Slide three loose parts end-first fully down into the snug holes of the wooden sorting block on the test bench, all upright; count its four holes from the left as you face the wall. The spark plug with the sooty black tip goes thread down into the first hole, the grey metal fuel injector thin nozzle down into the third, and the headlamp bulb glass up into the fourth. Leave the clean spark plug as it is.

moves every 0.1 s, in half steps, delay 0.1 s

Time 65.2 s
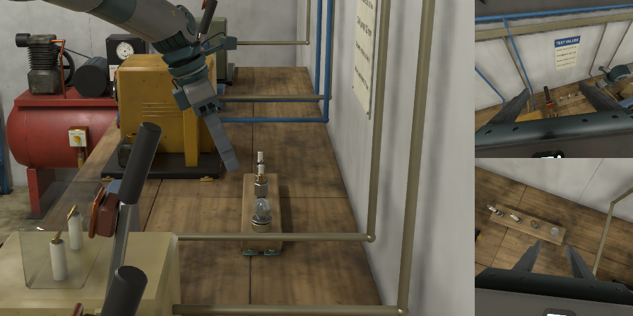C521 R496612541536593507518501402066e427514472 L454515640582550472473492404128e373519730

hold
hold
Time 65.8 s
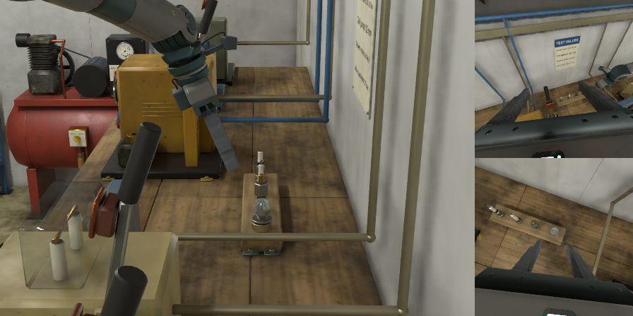C521 R496612541536593507518501402066e427514472 L454515640582550472472492404128e373519730

done
